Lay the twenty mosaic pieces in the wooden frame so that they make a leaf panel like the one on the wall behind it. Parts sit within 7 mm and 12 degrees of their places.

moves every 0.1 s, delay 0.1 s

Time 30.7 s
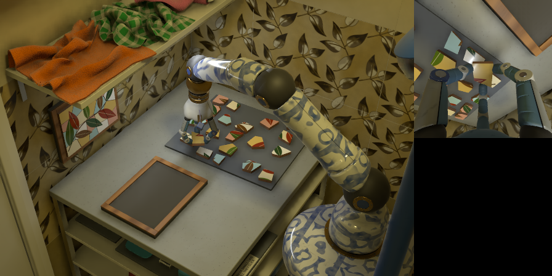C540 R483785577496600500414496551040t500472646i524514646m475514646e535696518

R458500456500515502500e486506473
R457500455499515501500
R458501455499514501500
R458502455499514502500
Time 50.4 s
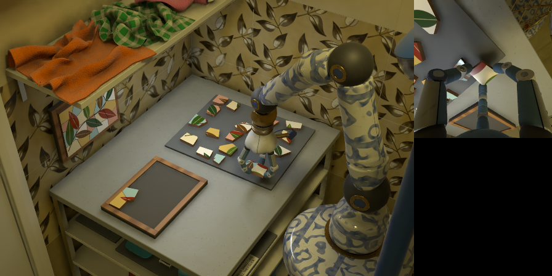C540 R531788552499600501457500410044t500469646i526514646m474514647e572671508

R462495489500539503500
R461496489500540503500
R462497490500539503500e482505492
R462498489499539504500
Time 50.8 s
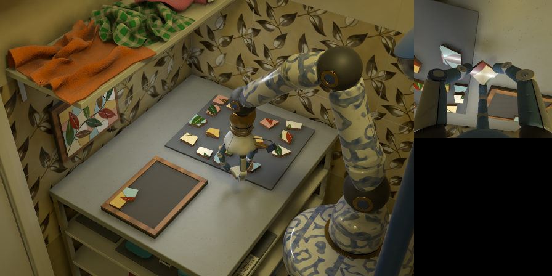C540 R515786548497600503414499449044t500469646i526514646m474514647e564673505

R462498489499539504500
R462498490499539504500
R461499489499539504500
R461499490498539504500
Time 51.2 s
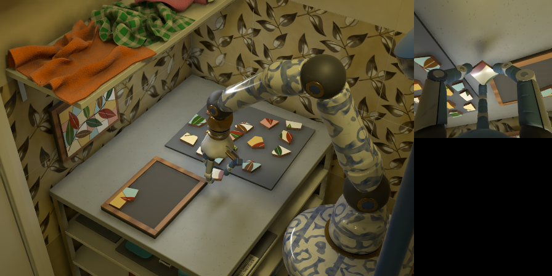C540 R499785544494600505400494505044t500469646i526514646m474514647e555677502

R462500490498539505500
R462500490498539505500
R462501489498539505500e478514485
R462501489497539505500e478515484
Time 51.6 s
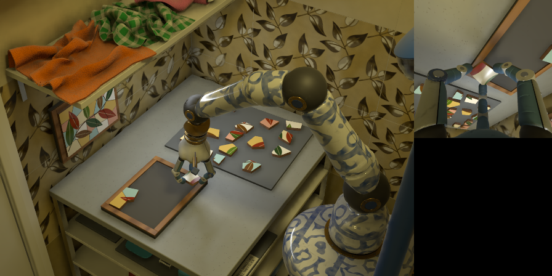C540 R482784540491599506421490560044t500469646i526514646m474514647e544683496

R462502489497538505500
R462503490497538506500
R462504490497538506500
R464504490497537505500
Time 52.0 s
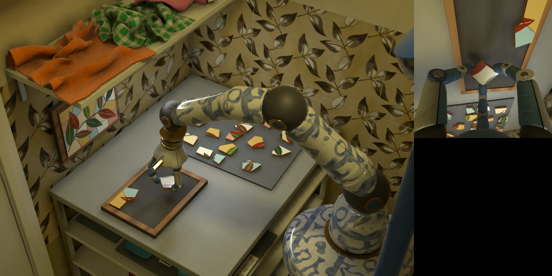C540 R466785536488599508468489594044t500469646i526514646m474514647e534691490

R469506491497531505500
R474507492497525505500
R483507496498517503500
R490508498499510502500
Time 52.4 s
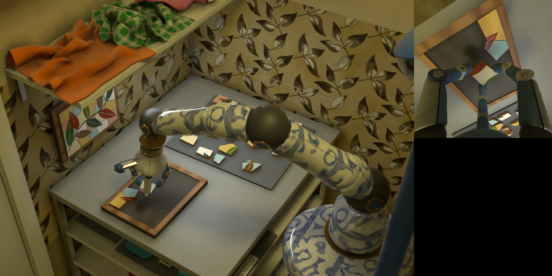C540 R454788532486599509511493599044t500469646i526514646m474514647e527699487

R495505499
R498502499
hold
hold
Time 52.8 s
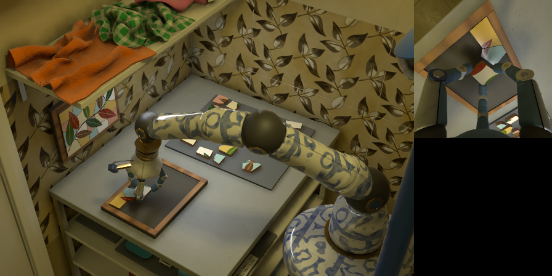C540 R452789532485598509517493598044t500469646i526514646m474514647e527700487

R499505500499499502500
R500508499498499503500
R500510499
R499511500
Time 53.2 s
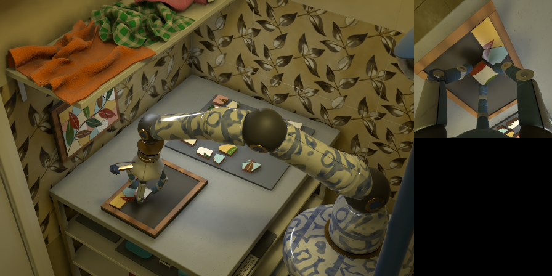C540 R453792532483598508516495599044t500469646i526514646m474514647e527699488

R498510500
R499506500
R498503500500501500500
R497502500t500504499i494498498m506498498
